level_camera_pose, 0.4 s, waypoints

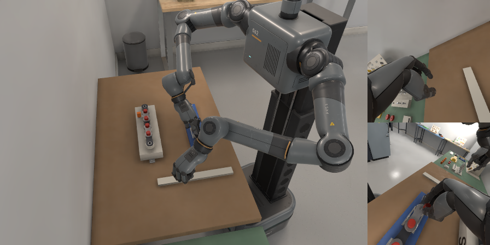R 33 926 948, 23 97 9, 33 1 -94, 10, tips 16 33 123, 25 59 125, 6 60 124, -14 42 56. L -8 857 622, 0 100 -1, 82 0 58, 13, tips 16 -26 123, 25 -67 125, 6 -44 75, -13 -40 66. Base. Camera 1012, -1 69 72, 100 2 0
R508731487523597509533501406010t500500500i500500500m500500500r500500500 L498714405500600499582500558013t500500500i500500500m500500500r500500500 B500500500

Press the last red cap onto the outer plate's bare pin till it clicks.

R511734488518598507533500406000t503525490i499486495m500487494 Lt500499500i500501500
